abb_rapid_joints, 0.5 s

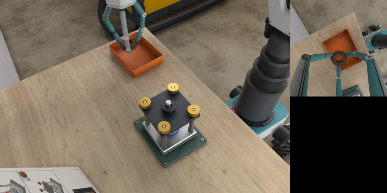R joints 117 53 -104 103 -78 90 103, 515 -211 77, 0 0 -100, -57 82 0, 50, tips 0 -29 199, 28 16 199, -27 16 199. Torso joints 257. Camera 750 373 594, -26 -56 -79, -86 51 -8
MoveAbsJ [117.4,53.2,-104.1,102.6,-78.2,89.9,103.1], vmax, fine, tool0;
g_MoveTo 49.5;
Set_thumb [0.0,-29.5,198.7];
Set_index [28.0,16.2,199.0];
Set_middle [-27.3,16.2,199.0];
Set_torso [256.8];

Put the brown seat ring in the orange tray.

MoveAbsJ [116.2,53.8,-104.7,103.8,-79.2,88.7,104.9], vmax, fine, tool0;
g_MoveTo 34.5;
Set_thumb [0.0,-20.1,197.1];
Set_index [14.8,8.6,195.1];
Set_middle [-13.8,7.5,195.3];
